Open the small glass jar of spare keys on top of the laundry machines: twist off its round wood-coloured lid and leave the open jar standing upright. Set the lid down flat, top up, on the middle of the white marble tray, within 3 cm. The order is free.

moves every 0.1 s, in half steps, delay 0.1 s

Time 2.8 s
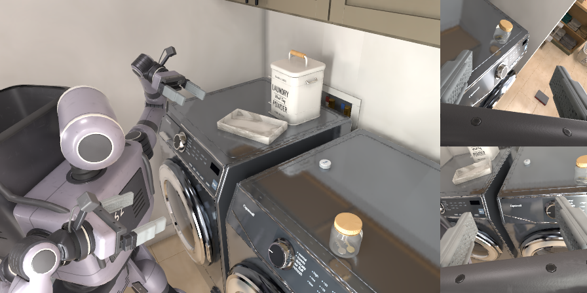C532 R460618380563527573574509433094e413659296 L480606484575533443448476418094e432644561

hold
Re483488494
Re455472485
Re440464481
Re437460485
R500498500e439460487
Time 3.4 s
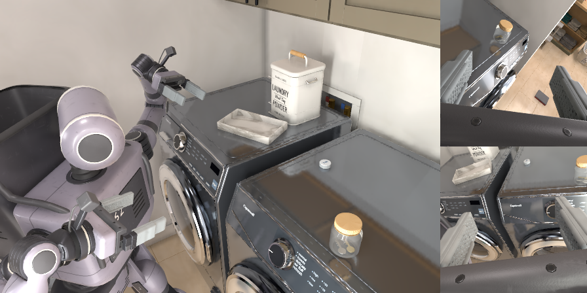C532 R460618380563527573574509433094e406655293 L480606484575533443448476418094e432644561

Re449462492
Re456470493
R500500498502500500500e462476498
Re464476500 Le502502498
R500498500e470478501
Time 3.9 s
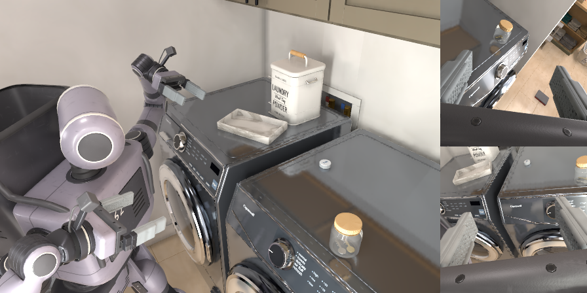C532 R460618380563527573574510433094e393646291 L480606484575533443448476418094e431643561

Re476480501
hold
Re480486502
hold
R500498500500502498500e481486504
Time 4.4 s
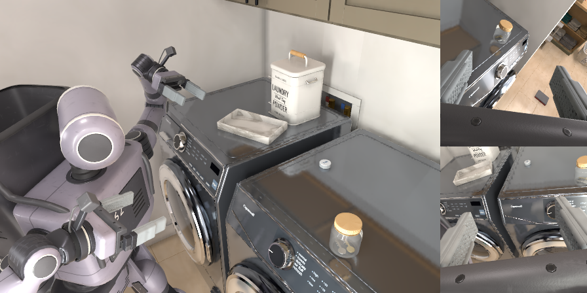C532 R460618380563527573574509433094e387641292 L480606484575533443448476418094e432644561

Re482488502
hold
Re490490503
hold
R500498500502500500500e487488505
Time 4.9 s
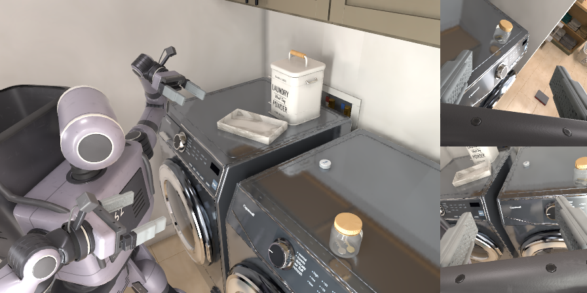C532 R460618380563527572573509433094e383638292 L480606484575533443448476418094e433644561

Re486490502
R508502501504498498500 L508504497
R528514505508496497500 L525514489504504500500
R555524510517496494500 L549526479510508501500
R579534517525494489500 L572538470514510502500
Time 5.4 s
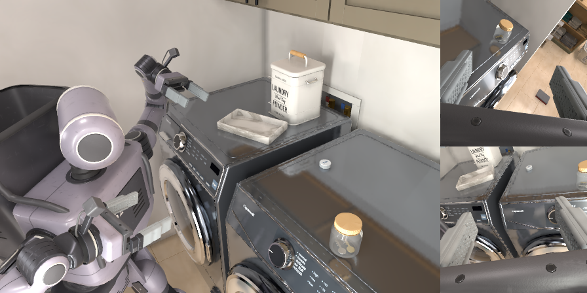C532 R464620381562522575575511435094e382636293 L483608483574535442446478419094e433644561

R585538517530492487500 L580542466514512502500
R571534512527494491500e555514496 L570536467510510501500
R555526508523496492500e551526497 L557530474508508501500
R546522507519496492500e552544500 L549526477508506501500
R542524507519496492500e552564502 L551526475508506501500e527502493
